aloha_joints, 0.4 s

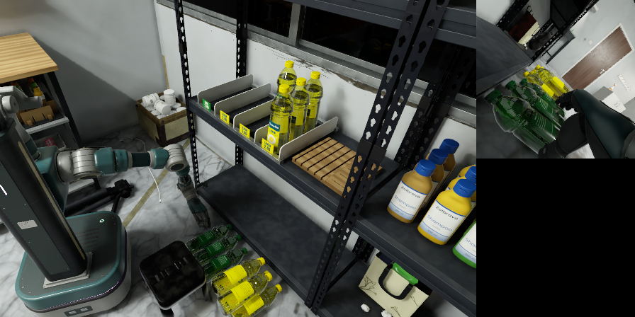R joints 39 73 -108 70 -97 87 -17, 78 -577 124, -49 -2 -87, -82 -33 47, 91, tips 15 -6 124, 21 100 126, 4 100 125, -12 101 122, -28 100 105. Torso joints 138. Base. Camera -889 -469 1360, 74 -22 -64, -27 -96 1
[0.684, 1.272, -1.876, 1.226, -1.699, 1.519, -0.303, 0.95, 0.015, -0.006, 0.124, 0.021, 0.100, 0.126, 0.004, 0.100, 0.125, -0.012, 0.101, 0.122, -0.028, 0.100, 0.105, 0.138, 0.000, 0.000, 0.000]

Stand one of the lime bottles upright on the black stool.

[0.642, 1.174, -1.937, 1.082, -1.615, 1.447, -0.329, 0.95, 0.015, -0.006, 0.124, 0.021, 0.100, 0.126, 0.004, 0.101, 0.125, -0.012, 0.101, 0.122, -0.028, 0.099, 0.105, 0.138, 0.000, 0.000, 0.000]
